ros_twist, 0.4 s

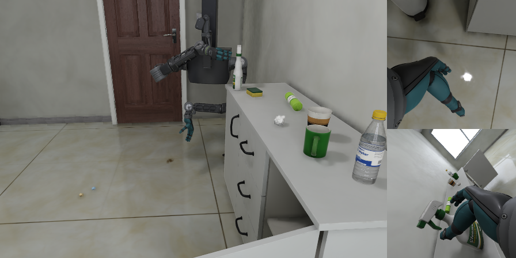R 458 199 1013, -5 99 -16, 99 4 -10, 82, tips 15 -2 124, 24 96 126, 6 95 125, -10 40 66. L 386 -118 403, 66 -36 -65, 52 -40 75, 96, tips 15 12 123, 21 -106 124, 4 -107 125, -13 -107 122. Base. Camera 2304 369 1281, -90 -20 -38, -21 98 -1

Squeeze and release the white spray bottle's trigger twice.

right_twist: {linear: {x: 0.002, y: 0.083, z: -0.005}, angular: {x: 0.00, y: 0.00, z: 0.02}}
right_gripper: {position: 0.080}
right_thumb: {thumb_x: 0.000, thumb_y: -0.003, thumb_z: 0.000}
right_index: {index_x: -0.003, index_y: 0.001, index_z: 0.000}
right_middle: {middle_x: 0.000, middle_y: -0.001, middle_z: 0.000}
right_ring: {ring_x: 0.000, ring_y: 0.000, ring_z: 0.000}
left_twist: {linear: {x: 0.000, y: 0.000, z: 0.000}, angular: {x: 0.00, y: 0.00, z: 0.00}}
left_gripper: {position: 0.096}
left_thumb: {thumb_x: 0.000, thumb_y: 0.000, thumb_z: 0.000}
left_index: {index_x: 0.000, index_y: 0.000, index_z: 0.000}
left_middle: {middle_x: 0.000, middle_y: 0.000, middle_z: 0.000}
left_ring: {ring_x: 0.000, ring_y: 0.000, ring_z: 0.000}
cmd_vel: {linear: {x: 0.000, y: 0.000}, angular: {z: 0.000}}
